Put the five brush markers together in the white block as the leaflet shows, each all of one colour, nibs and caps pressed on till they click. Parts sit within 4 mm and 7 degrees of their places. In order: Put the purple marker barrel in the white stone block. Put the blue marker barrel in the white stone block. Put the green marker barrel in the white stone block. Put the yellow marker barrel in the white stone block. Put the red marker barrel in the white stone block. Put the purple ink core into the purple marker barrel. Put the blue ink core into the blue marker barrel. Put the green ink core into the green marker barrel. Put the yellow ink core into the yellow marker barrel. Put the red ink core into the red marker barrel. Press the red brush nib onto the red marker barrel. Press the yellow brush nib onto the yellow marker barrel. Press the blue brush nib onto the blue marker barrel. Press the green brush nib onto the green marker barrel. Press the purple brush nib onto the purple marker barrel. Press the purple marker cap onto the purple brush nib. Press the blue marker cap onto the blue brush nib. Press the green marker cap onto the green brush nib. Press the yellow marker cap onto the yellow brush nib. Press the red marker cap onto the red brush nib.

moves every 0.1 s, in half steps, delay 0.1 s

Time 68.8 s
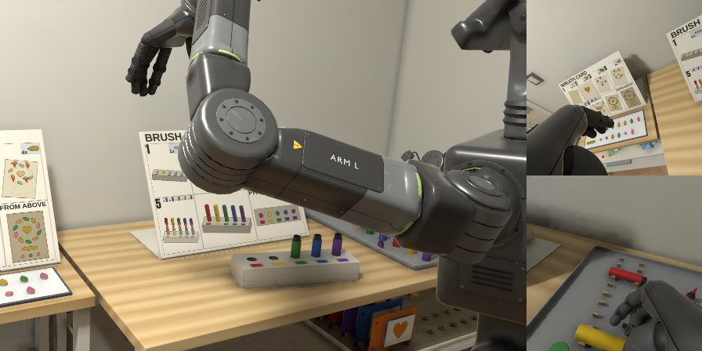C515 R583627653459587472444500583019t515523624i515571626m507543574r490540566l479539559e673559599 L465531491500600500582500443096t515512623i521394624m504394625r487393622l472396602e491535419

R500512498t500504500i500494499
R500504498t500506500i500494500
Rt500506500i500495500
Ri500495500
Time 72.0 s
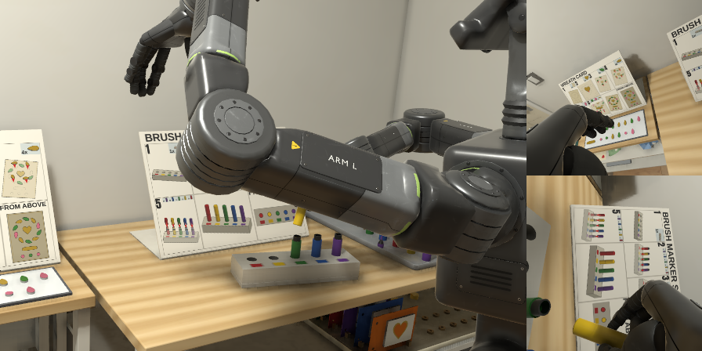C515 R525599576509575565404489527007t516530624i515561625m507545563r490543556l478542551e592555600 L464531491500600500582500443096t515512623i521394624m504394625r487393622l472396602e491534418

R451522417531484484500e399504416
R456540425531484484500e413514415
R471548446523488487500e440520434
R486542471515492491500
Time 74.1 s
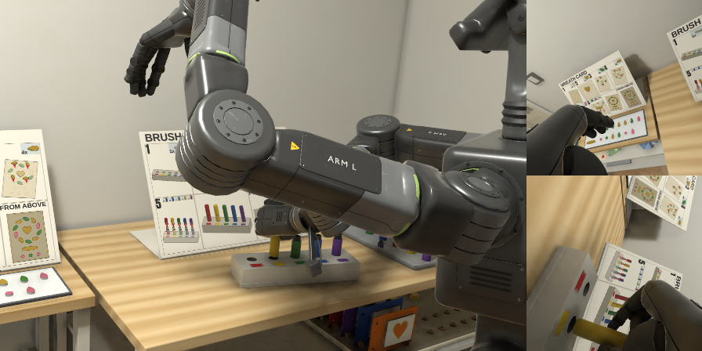C515 R512611555509551586401500510008t516530624i515561626m507545563r490543556l478542551e566559578 L464531491500600500582500443096t515512623i521394624m504394625r487393622l472396602e491535419

R502510500
R502510500
R502510500
R502508500
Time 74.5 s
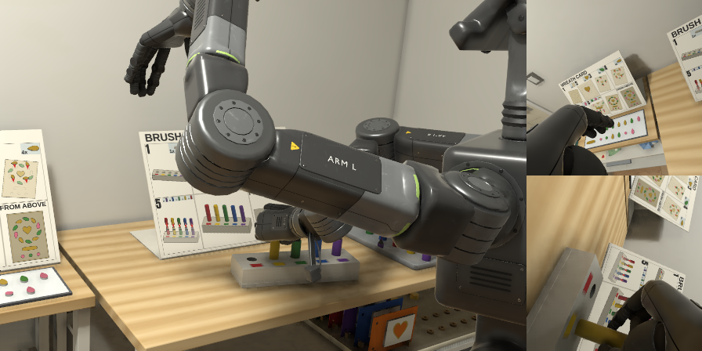C515 R512613555509551586401500510008t516530624i515561626m507545563r490543556l478542551e566561577 L464531491500600500582500443096t515512623i521394624m504394625r487393622l472396602e491535419

R502508500
R502510500
R504510500
R504510500
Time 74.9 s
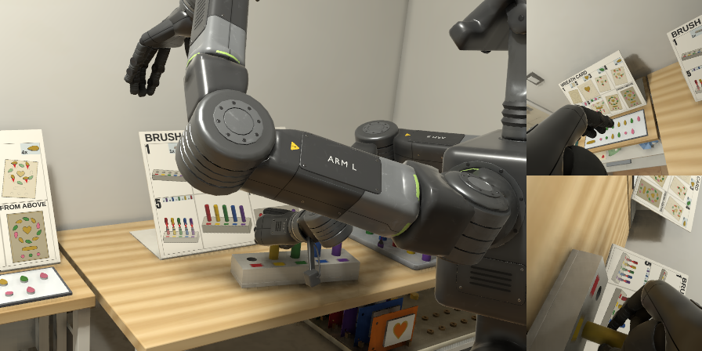C515 R512616555509551586401500510007t516530624i515561626m507545563r490543556l478542551e566562577 L464531491500600500582500443096t515512623i521394624m504394625r487393622l472396602e491534419

R502510500
R502510500
R502508500
R504508500
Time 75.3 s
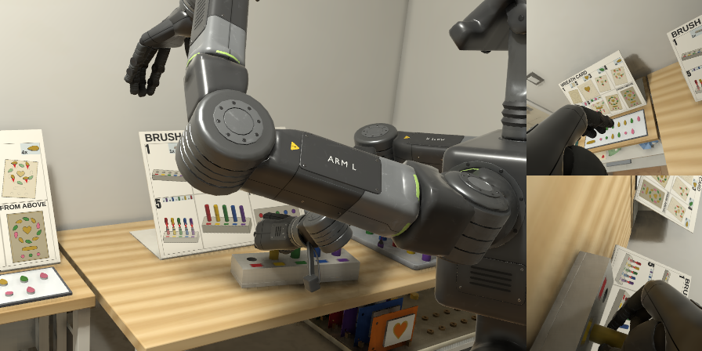C515 R512618555509551586401500510007t516530624i515561626m507545563r490543556l478542551e566564577 L464531491500600500582500443096t515512623i521394624m504394625r487393622l472396602e491535419

R504508500
R502508502
hold
hold
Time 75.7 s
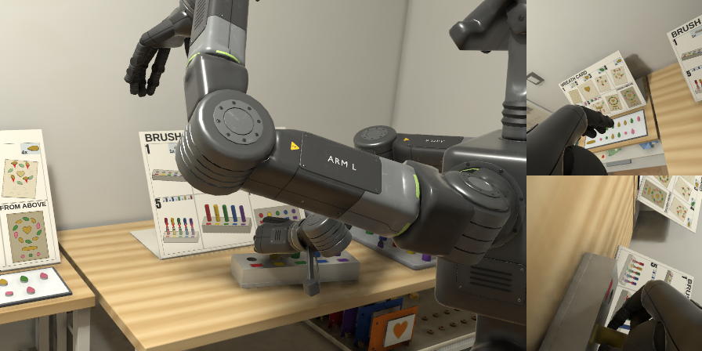C515 R512620555509551586401500510007t516530624i515561626m507545563r490543556l478542551e566565576 L464531491500600500582500443096t515512623i521394624m504394625r487393622l472396602e491534419

R502498500
hold
hold
hold
R504498500
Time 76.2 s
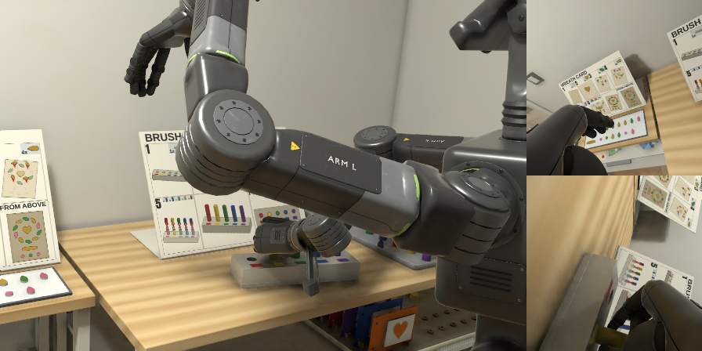C515 R512620555509551586401500510007t516530624i515561626m507545563r490543556l478542551e566565576 L464531491500600500582500443096t515512623i521394624m504394625r487393622l472396602e491535419

hold
Rt501506498i501494498
Rt500501500i500499500
R502496500t500499500i500501500
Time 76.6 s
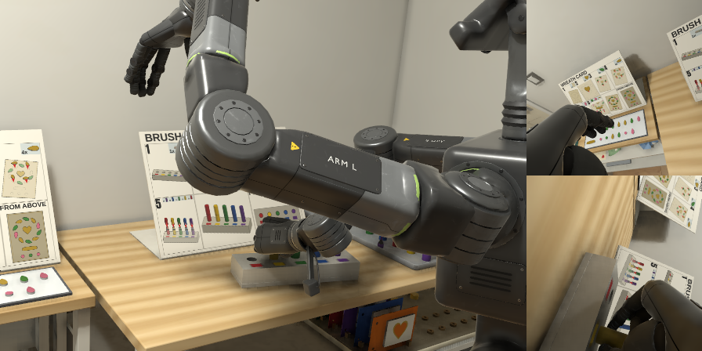C515 R512620555509551586401500510008t516530624i515561626m507545563r490543556l478542551e566565576 L464531491500600500582500443096t515512623i521394624m504394625r487393622l472396602e491535419

Rt500499500i500502500
R502492500t500498500i500502500
R502482500t500498500i499502500
R504466504t500494500i500507500m500500502r500499502l500499501
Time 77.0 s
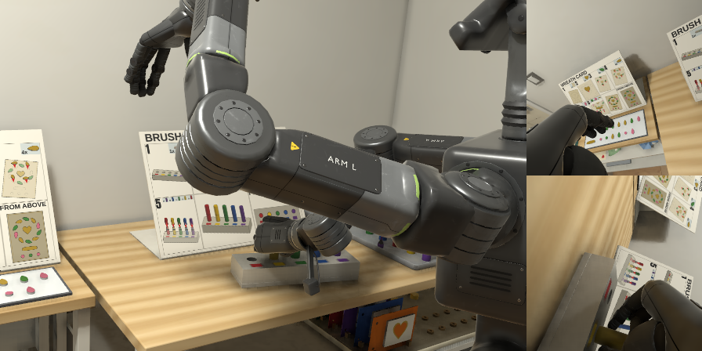C515 R512619555509551586401500510011t515528625i515564626m507545563r490543556l478542551e566565576 L464531491500600500582500443096t515512623i521394624m504394625r487393622l472396602e491535419

R509448515496502502500t500495500m500497504r500498505l501497503
R516442533490506505500m500499507r500499504l500499504
R528450566481512511500m499500506r500497504l500499503
R539466592473516516500m499501506r500498504l500499505e583480583
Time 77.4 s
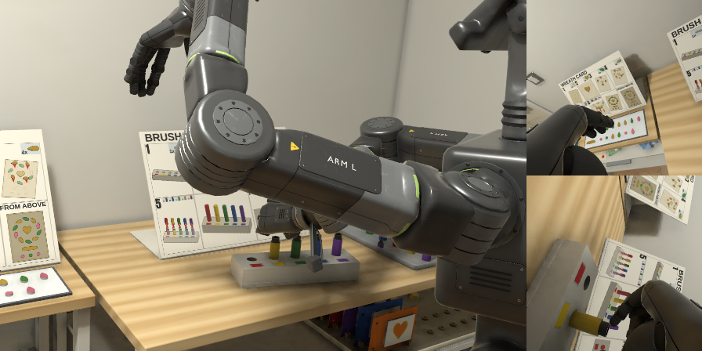C515 R514609559509555583401498513018t515523625i515570626m507543568r490542560l478540554e569560581 L464531490500600500582500443096t515512623i521394624m504394625r487393622l472396602e491534419

R546480605471518518500m500500504e603486588
R546488607471516518500m500500502r500500502l501500504e614498579
R546494609471516516500m500500502r500500502l501500502e622502569
R546498609471518516500e627502560
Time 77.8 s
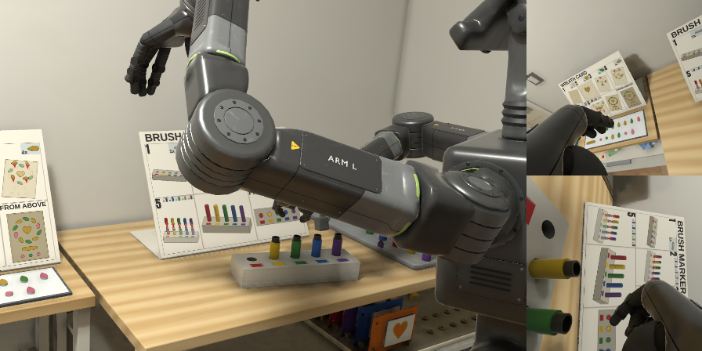C515 R523607581510573568404489526019t515523625i515571626m506543573r490540564l479539559e590558599 L464531491500600500582500443096t515512623i521394624m504394625r487393622l472396602e491534419

R548498609469518518500e628504546
R548500611469518518500r500501501e626506533
R546502609471516518500e621504521
R548504611471516518500e614502511
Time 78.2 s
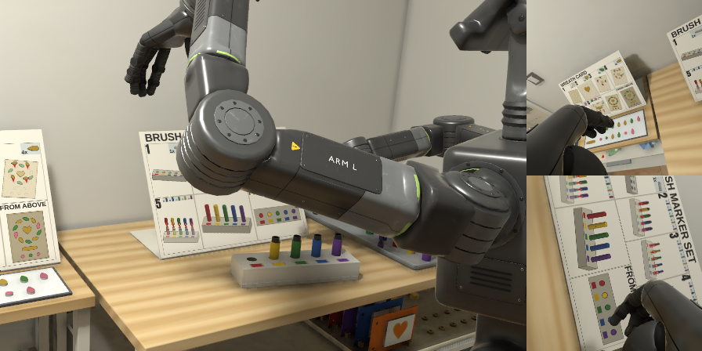C515 R533607603508587549410485541019t515523625i515571626m506543574r490540566l479539560e616559609 L464531491500600500582500443096t515512623i521394624m504394625r487393622l472396602e491535419

R548506609471518518500e606500504
R546506609471518518500
R546506609471518518500
R546508611471516518500
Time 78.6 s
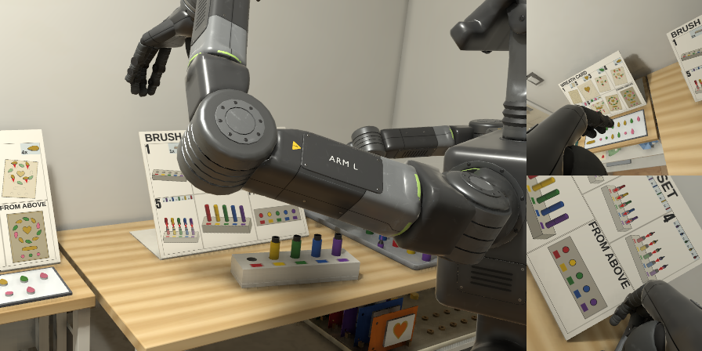C515 R542609626501596528418485555019t515523625i515571626m506543574r490540566l479539560e638559610 L464531491500600500582500443096t515512623i521394624m504394625r487393622l472396602e491535419

R546510611471516518500
R546510609471518518500
R546512609471518518500
R546514607471518518500
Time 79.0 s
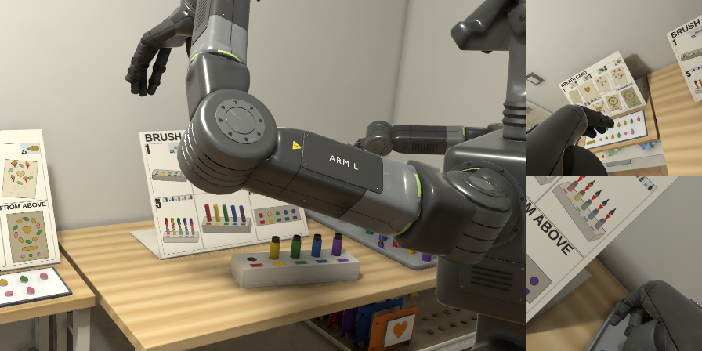C515 R551612648491599507428488568019t515523625i515571626m506543574r490540566l479539560e649560608 L465531491500600500582500443096t515512623i521394624m504394625r487393622l472396602e491535419

R546516609471518518500e492506502
R544520605471516518500e476508505
R540526599473516518500
R535532586477516517500
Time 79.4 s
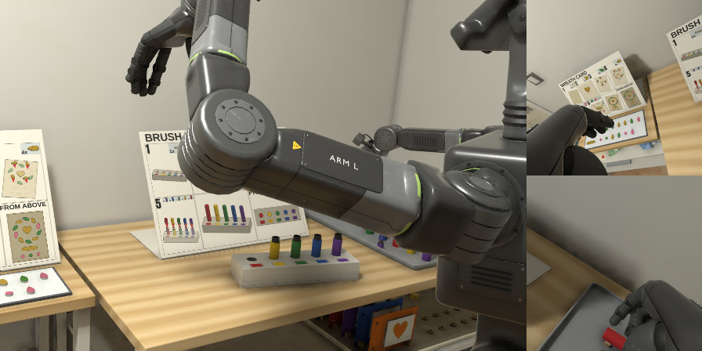C515 R560617670477597487438496578019t515523625i515571626m506543574r490540566l479539560e647561608 L465531491500600500582500443096t515512623i521394624m504394625r487393622l472396602e491535419

R523530555483512511500
R514524529492506506500
R505512510
hold
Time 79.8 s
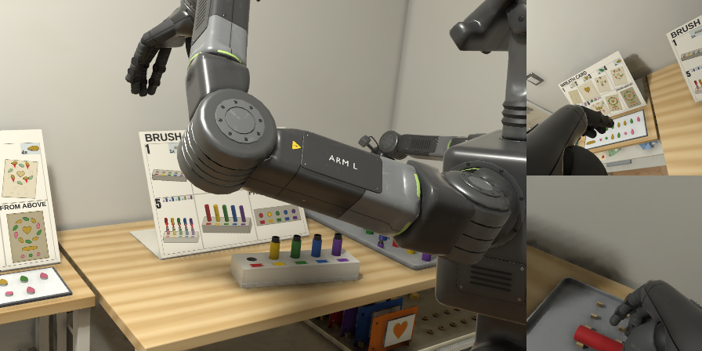C515 R564623681469593479443500582019t515523625i515571626m506543574r490540566l479539560e639567609 L464531491500600500582500443096t515512623i521394624m504394625r487393622l472396602e491535419

R500496498500502500500
hold
R502496498500500500500
R500504498
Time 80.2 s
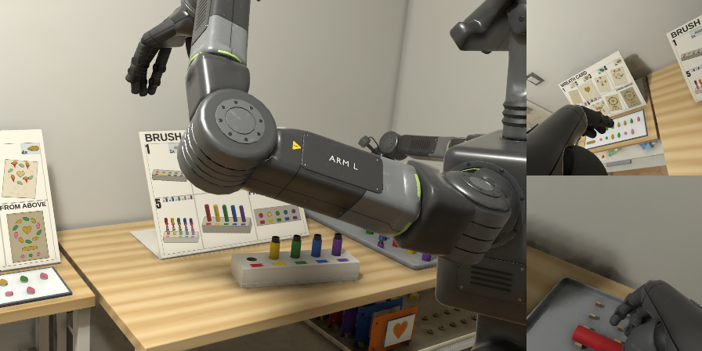C515 R564623681469593479444500583019t515523625i515571626m506543574r490540566l479539560e638567609 L465531491500600500582500443096t515512623i521394624m504394625r487393622l472396602e491535419

R500514496
R498522496
R500528498t500501500i500498500
R500524498t500506500i500493500
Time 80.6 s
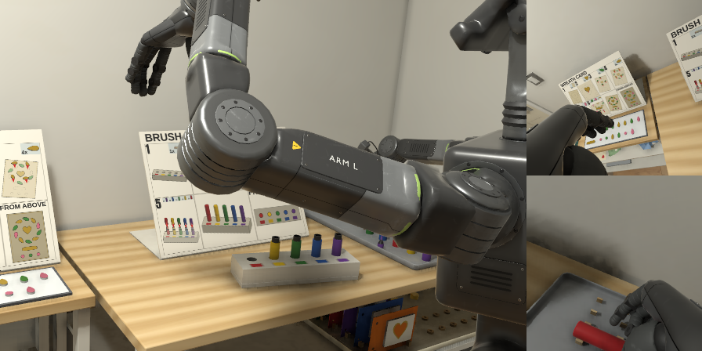C515 R564627681469593479444500583019t515523625i515571626m506543574r490540566l479539560e637569609 L465531491500600500582500443096t515512623i521394624m504394625r487393622l472396602e491535419

R500516496
R500506498t500505500i500493500
Rt499505500i500493500
Ri500493500
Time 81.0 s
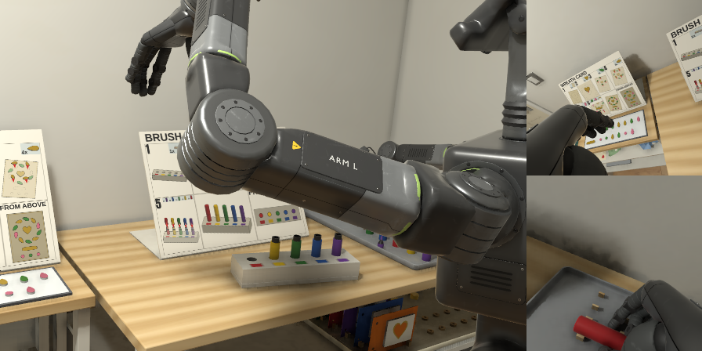C515 R564630681469593479444500583010t516528625i516563626m506543574r490540566l479539560e636571609 L465531491500600500582500443096t515512623i521394624m504394625r487393622l472396602e491535419

Rt499501499i500496499
Rt501508497i502490496m500500499r500500499l500500499
Rt502515495i503484494m500500497r500500497l500500497
Rt502517495i503483494l501500497
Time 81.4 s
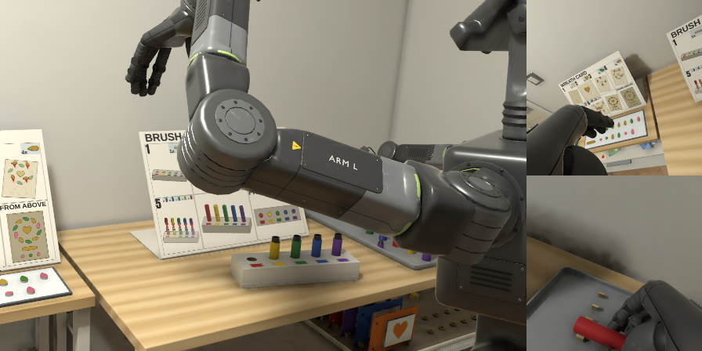C515 R563630681469593479444500583007t515529624i516560626m506543574r490540565l479539559e636571609 L464531491500600500582500443096t515512623i521394624m504394625r487393622l472396602e491535419

R500494496t500508498i501492497m500500497r500500497
R500488494m500500497r500500497l501501497
R499476488504498498500i501491497m500500497
R492458469510494495500m500500497r500500497l500500498
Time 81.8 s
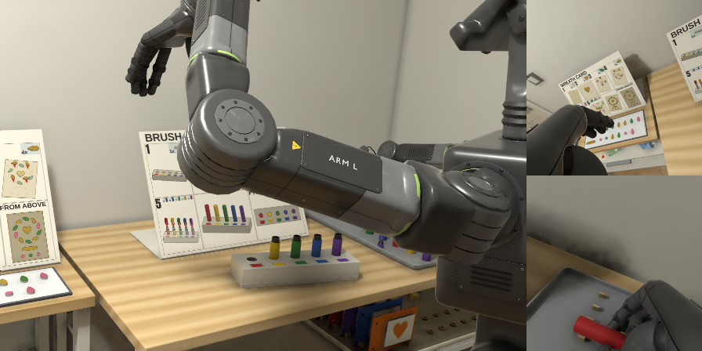C515 R563629681469593479444500583007t515530624i516561625m506543570r490540561l479539555e636571609 L464531491500600500582500443096t515512623i521394624m504394625r487393622l472396602e491535419

R483448443519490491500m500500497r500500497l500500498
R477450415525486489500t501509498m500500497l500500498
R470456398529482488500t502511497i502489497m500500497r500501498l500501498e557462491
R462462392531482486500t501513496i502487496m500500497
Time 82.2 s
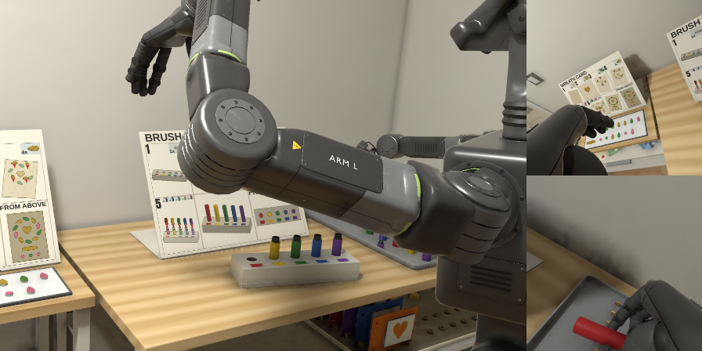C515 R560620668477597491437492577007t515530624i516560625m506544566r491540558l479540553e647564608 L465531491500600500582500443096t515512623i521394624m504394625r487393622l472396602e491535419

R458468391531482484500t501515496i502485495r499501498l500501499
R458472393531482484500t502517495i503484494m500501498r499501499l500501499
R456472395531482486500t502518494i503482493
R454474395531482486500m500501499r500502499l500501499
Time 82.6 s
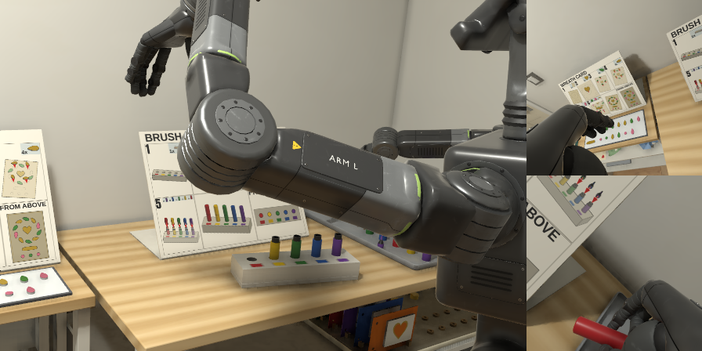C515 R552614647488599511426484566007t515530624i516560625m506544563r490541557l478541551e652560607 L464531491500600500582500443096t515512623i521394624m504394625r487393622l472396602e491535419

R454476395529482486500e457494510
R452478393531482484500
R452480397531482484500
R450482397531482486500
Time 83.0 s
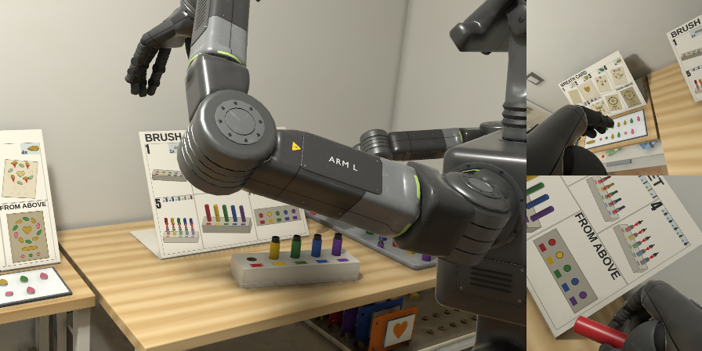C515 R542610626496595532417479551006t515531624i516560625m507545563r490543556l478542551e645559609 L464531491500600500582500443096t515512623i521394624m504394625r487393622l472396602e491535419

R450482397531482486500
R448484397531482484500e394496498
R448488399531484484500e388492491
R448488399531484484500e381492481
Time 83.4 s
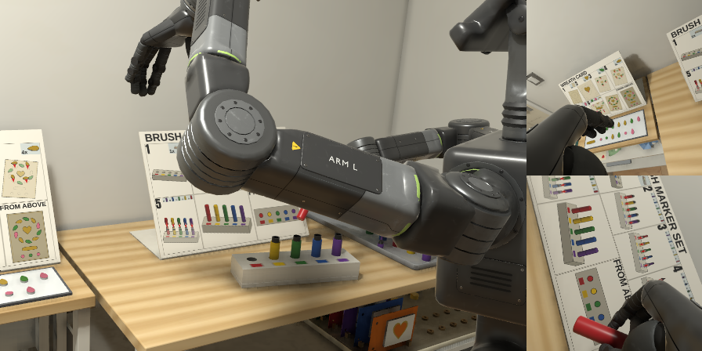C515 R531606606500585553409479535006t515531624i516560625m507545563r490543556l478542551e626560610 L464531491500600500582500443096t515512623i521394624m504394625r487393622l472396602e491535419

R448490399531482484500t502512497i502487496e377494471
R448492401529482486500t502510498i502489497e380494461
R448494401531482486500t501507499i501492498e381494449
R448496401531484486500t500508498e381494437
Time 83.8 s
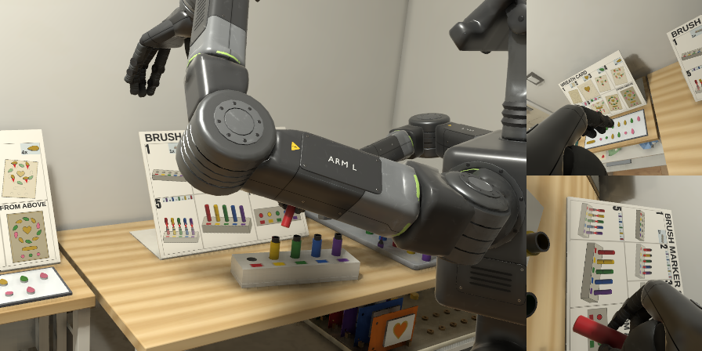C515 R520604585501571570403483519008t516530624i516560626m507545563r490543556l478542551e601558604 L464531491500600500582500443096t515512623i521394624m504394625r487393622l472396602e491535419

R450498401531484486500e390496429
R450502401531482484500e396498422
R451508405531482486500e409500417
R455518409529482486500e419508413
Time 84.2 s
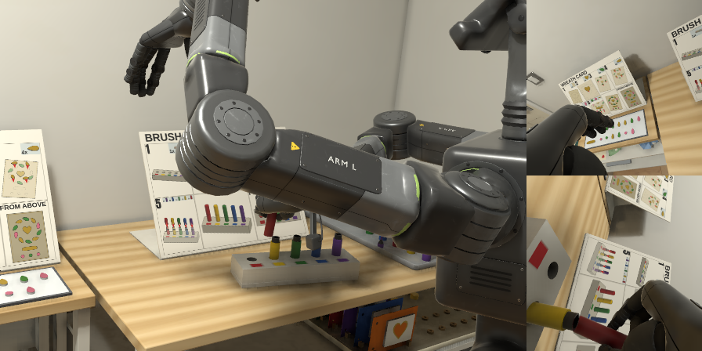C515 R508604565499553585400492503008t516530624i515560626m507545563r490543556l478542551e577557589 L464531490500600500582500443096t515512623i521394624m504394625r487393622l472396602e491535419

R465524420525484487500e436512422
R477526445517490491500
R488520471510494497500
R498510492
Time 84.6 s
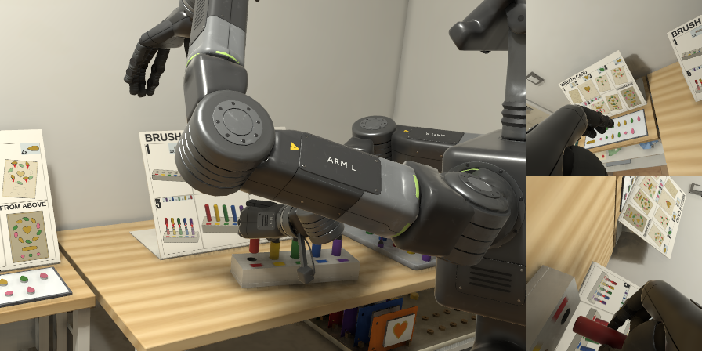C515 R501608551494539592400500494008t516530624i515560626m507545563r490543556l478542551e563559573 L464531490500600500582500443096t515512623i521394624m504394625r487393622l472396602e491535419

hold
hold
R502498500
hold
R502500502
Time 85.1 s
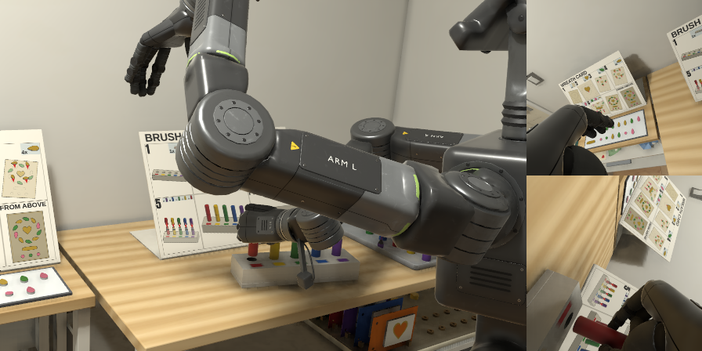C515 R501609550493538592400500493008t516530624i515560626m507545563r490543556l478542551e562560572 L464531491500600500582500443096t515512623i521394624m504394625r487393622l472396602e491534419

R502504504
R502506504
R502508502
R502508502
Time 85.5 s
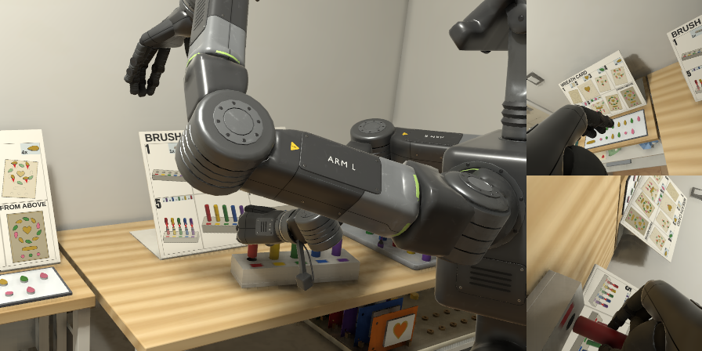C515 R501611551493538592400500493008t516530624i515560626m507545563r490543556l478542551e562561572 L464531491500600500582500443096t515512623i521394624m504394625r487393622l472396602e491535419

R502508500
R502508500
R504508500
R504508500
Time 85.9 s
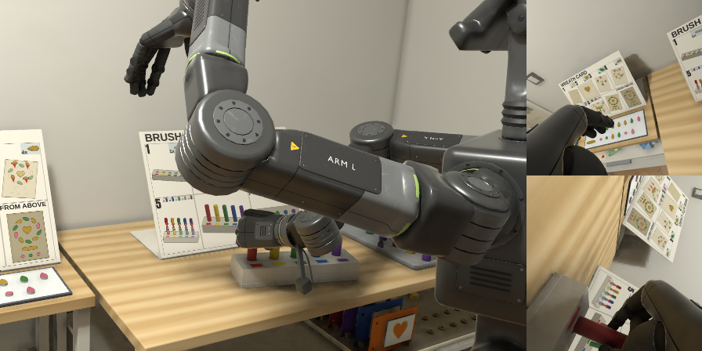C515 R500613551493538592400500493008t516530624i515560626m507545563r490543556l478542551e562563572 L464531491500600500582500443096t515512623i521394624m504394625r487393622l472396602e491535419

R502508500
R502508500
R502510500
R502508500
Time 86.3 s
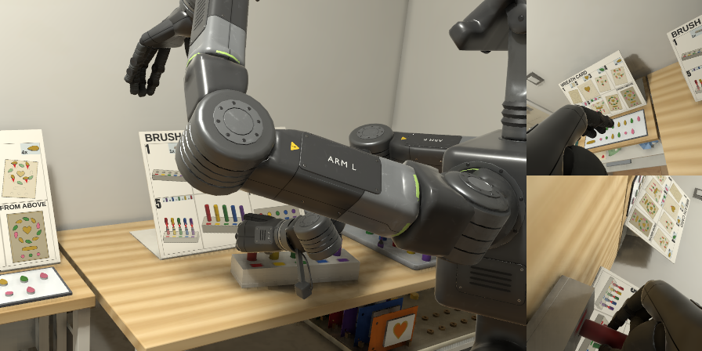C515 R500615551493538592400500493008t516530624i515560626m507545563r490543556l478542551e562564572 L464531491500600500582500443096t515512623i521394624m504394625r487393622l472396602e491535419

R502508500
R504508500
R504508500
R502508500
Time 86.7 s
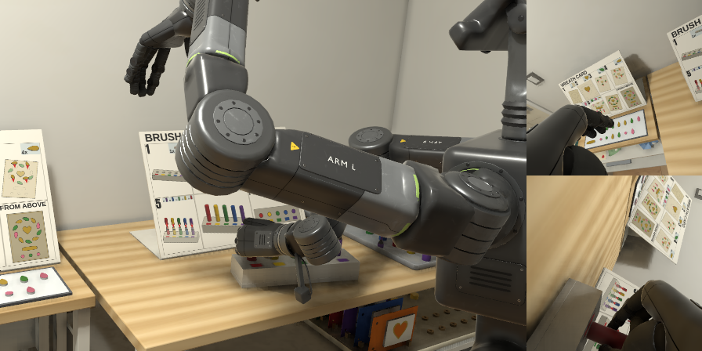C515 R501617551493538592400500493008t516530624i515560626m507545563r490543556l478542551e562566571 L464531491500600500582500443096t515512623i521394624m504394625r487393622l472396602e491535419

R502508500
R504510500
R504510500
R502506500
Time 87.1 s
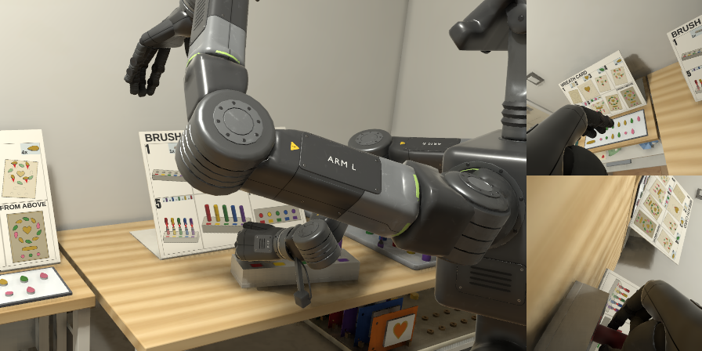C515 R501619551493538592400500493008t515530624i515561626m507545563r490543556l478542551e562567571 L464531491500600500582500443096t515512623i521394624m504394625r487393622l472396602e491535419

hold
R502498500t502509498i502490497
Rt502510497i502489496
hold
hold
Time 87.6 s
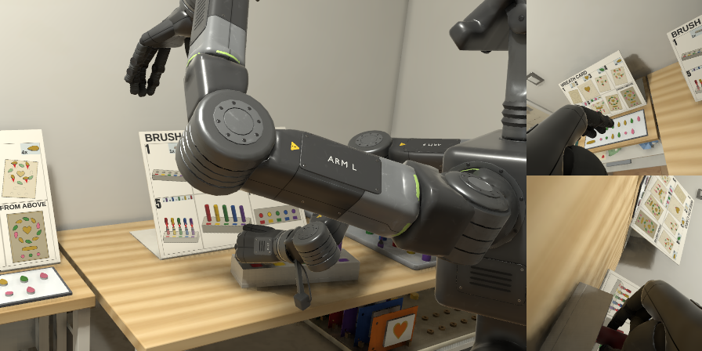C515 R501620551493538592400500493008t515530624i516560626m507545563r490543556l478542551e562568571 L464531491500600500582500443096t515512623i521394624m504394625r487393622l472396602e491535419

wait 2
R502496498t502507498i501493498
R502494498t500502500i500498500
Rt500499500i500501500
R504492500t500499500i500501500
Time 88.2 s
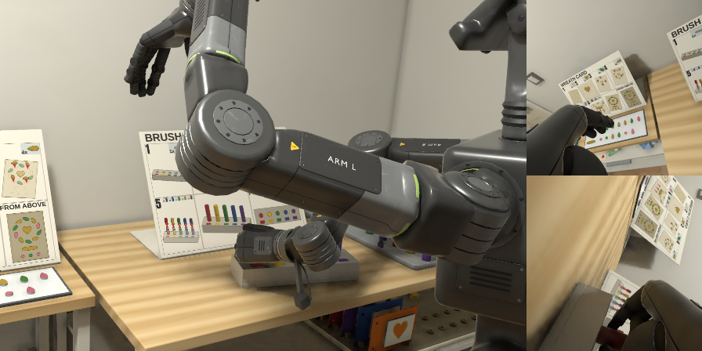C515 R500620551493538592400500493008t515529624i516561626m507545563r490543556l478542551e562567571 L464531491500600500582500443096t515512623i521394624m504394625r487393622l472396602e491535419

R504482500t500498500i500502500
R504470500t500498500i500502500
R504454504t500494500i500508500m500500502r500499502l500499501
R509442511498500498500t500499500i500503500m500497504r500500504l501498505
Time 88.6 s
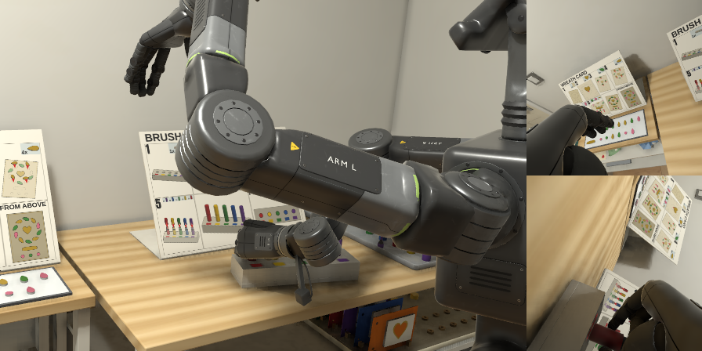C515 R501617550493538592400500493012t515527624i516563626m507545563r490543556l478542551e562566571 L464531491500600500582500443096t515512623i521394624m504394625r487393622l472396602e491535419

R528444530492496496500t500501500m500500505r500499504l500499504
R551458549486490493500m500500506r500498506l501498504e556458573
R570474566482488491500m500500506r500498505l500499504e583460595
R584486575481486489500m500501504r500499504l501499504e604470598
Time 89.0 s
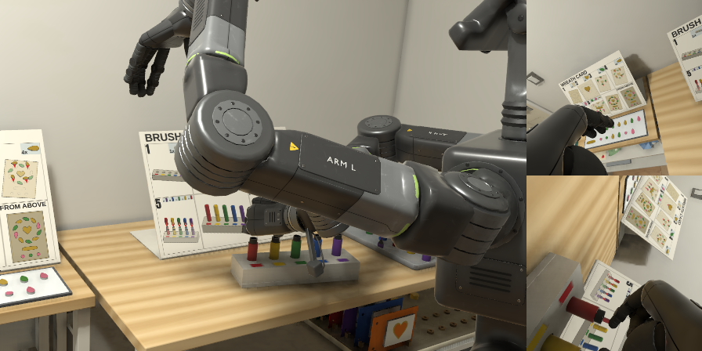C515 R506607556491543590401503489014t515526624i516567626m507544568r490542561l478540555e569558581 L464531490500600500582500443096t515512623i521394624m504394625r487393622l472396602e491534419

R590496577481486489500m500500502l500500503e623478595
R590498575479486489500m500500502r500500502e639480586
R590498571479486489500e652484571
R592498569481486487500m500500502e665486558
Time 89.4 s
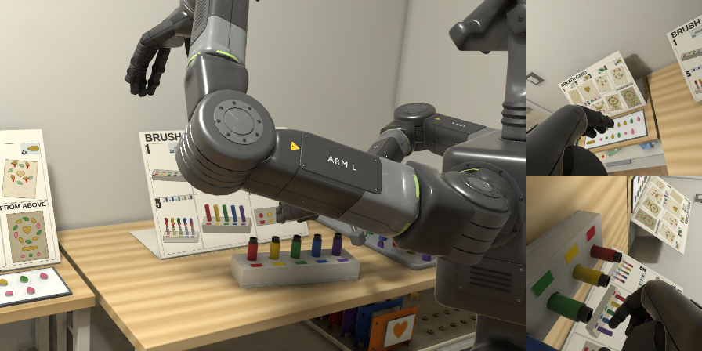C515 R523606571486557581403508478013t515527624i516566626m507544572r490540565l478539559e594553601 L464531491500600500582500443096t515512623i521394624m504394625r487393622l472396602e491535419

R594498568481486487500e672488538
R596500568479486487500e685494521
R596498566479486489500e686500499
R596498566479486489500
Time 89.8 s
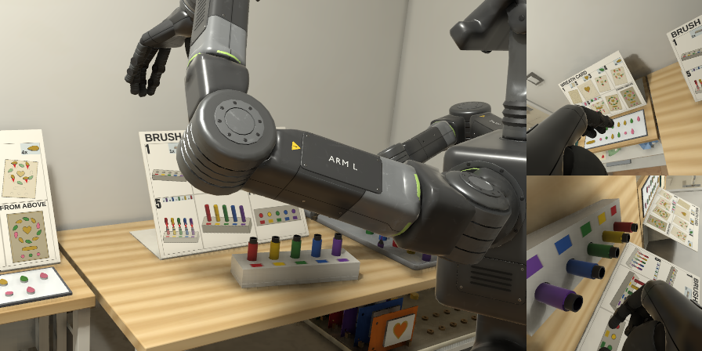C515 R543607585483569570407513466013t515527624i516566626m507544574r490540566l478539559e630550610 L464531491500600500582500443096t515512623i521394624m504394625r487393622l472396602e491535419

R597498562479486489500
R597498562479486489500
R597496560479486489500
R599496560479486487500
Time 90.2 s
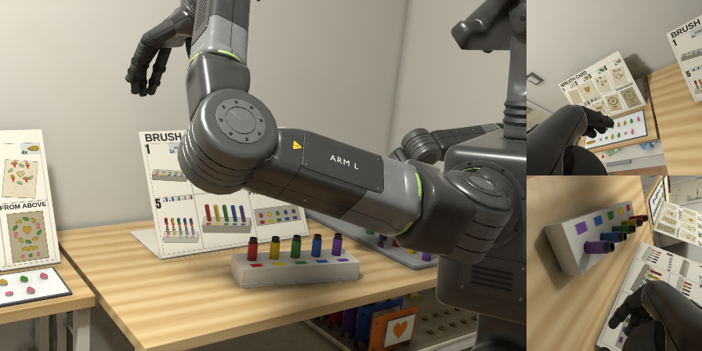C515 R563607598483580557412514454013t515527624i516566626m507544574r490540566l478539559e666554602 L465531491500600500582500443096t515512623i521394624m504394625r487393622l472396602e491535419

R601498558481486487500
R599498556481484487500e559530451
R599498554479484487500e542530460
R601496552479484485500
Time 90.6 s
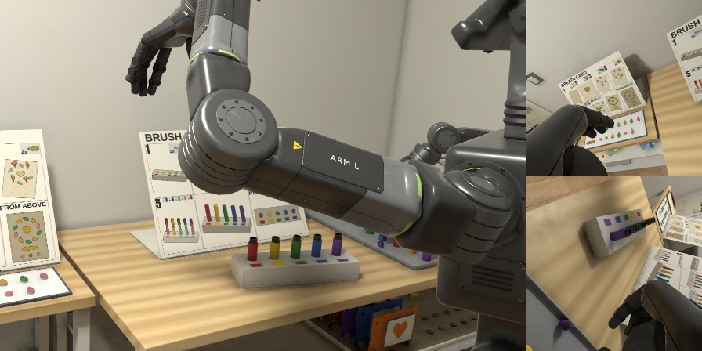C515 R584607609484589543419512443013t515527624i516566626m507544574r490540566l478539559e685561590 L465531491500600500582500443096t515512623i521394624m504394625r487393622l472396602e491535419

R601496550479484485500
R603498550479484485500
R603498550479484485500
R603498548479484485500
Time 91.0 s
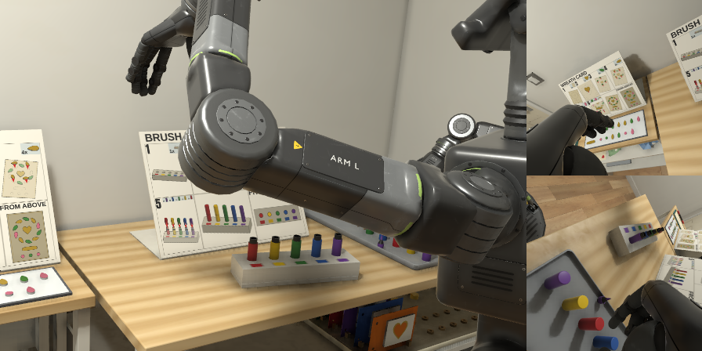C515 R605607620487595527427509433013t515527624i516566626m507544574r490540566l478539559e690565585 L465531491500600500582500443096t515512623i521394624m504394625r487393622l472396602e491535419

R605498546479484485500e492500508
R604500544479484485500
R600506540479484483500
R592512533481486483500
